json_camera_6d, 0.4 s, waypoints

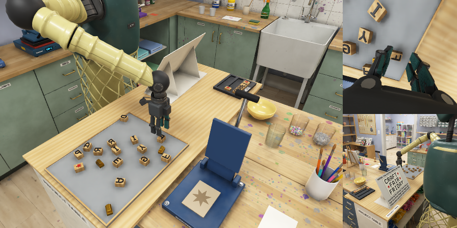R -49 59 1048, 0 78 62, 55 -52 66, 46. Base. Camera 770, 0 -79 -62
{"arm": {"position": [-0.049, 0.059, 1.048], "rotation": [-0.836, -0.340, 0.430, 0.549, -0.520, 0.655], "gripper": 0.046}, "base": [0.000, 0.000, 0.000]}

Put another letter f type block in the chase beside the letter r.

{"arm": {"position": [-0.059, 0.070, 1.050], "rotation": [-0.851, -0.326, 0.411, 0.525, -0.529, 0.667], "gripper": 0.046}, "base": [0.000, 0.000, 0.000]}
